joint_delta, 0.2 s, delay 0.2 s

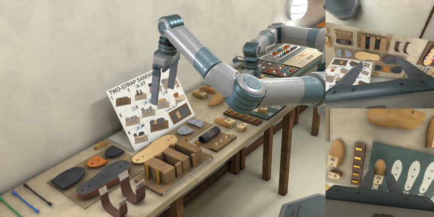R joints 82 40 -85 127 -95 94 101, 472 -153 58, 0 -1 -100, -24 -97 1, 41. L joints 115 60 -84 82 -86 108 -157, 623 501 364, 20 0 -98, 0 100 0, 128. Torso joints 624. Base. Camera -21 1701 1001, 42 -78 -46, -89 -44 -8

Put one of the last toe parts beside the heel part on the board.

R472500485496462486497490 L501500500500500501500500
